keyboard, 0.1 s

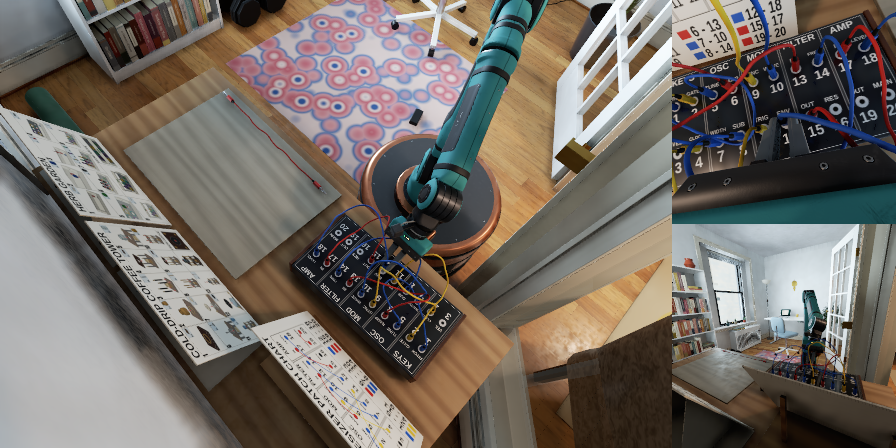R 197 1006 387, -43 81 -40, -68 0 73, 12. Base. Camera 1113, 5 89 44, 100 -6 0

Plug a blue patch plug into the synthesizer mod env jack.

> f5 x12
